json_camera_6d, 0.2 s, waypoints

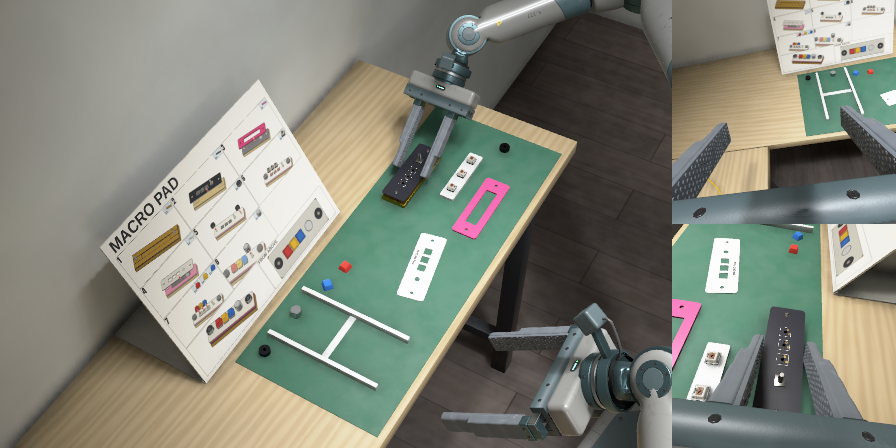R 143 -108 1898, -38 92 8, -85 -38 36, 47. L 177 195 1268, -70 11 71, 50 -63 59, 128. Base. Camera 1423, -4 -64 -76
{"right": {"position": [0.143, -0.108, 1.898], "rotation": [-0.363, -0.068, -0.929, -0.851, -0.381, 0.360], "gripper": 0.047}, "left": {"position": [0.177, 0.195, 1.268], "rotation": [-0.506, -0.771, -0.385, 0.504, -0.627, 0.593], "gripper": 0.128}, "base": [0.000, 0.000, 0.000]}

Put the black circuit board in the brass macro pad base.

{"right": {"position": [0.143, -0.101, 1.907], "rotation": [-0.363, -0.068, -0.929, -0.851, -0.382, 0.361], "gripper": 0.042}, "left": {"position": [0.177, 0.195, 1.268], "rotation": [-0.506, -0.771, -0.386, 0.504, -0.628, 0.593], "gripper": 0.128}, "base": [0.000, 0.000, 0.000]}
